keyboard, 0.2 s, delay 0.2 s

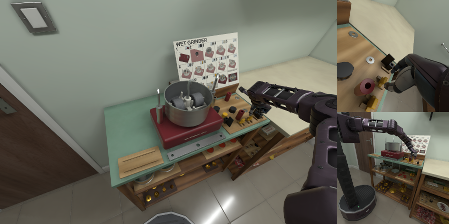R 450 495 470, 0 100 0, 93 0 36, 17, tips 12 19 105, 13 60 106, 5 37 63, -8 34 55, -18 33 50. Base. Head -8 46. Camera 1390, 0 72 69, 100 0 0

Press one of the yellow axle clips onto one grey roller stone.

> f10 s1 q1 x1
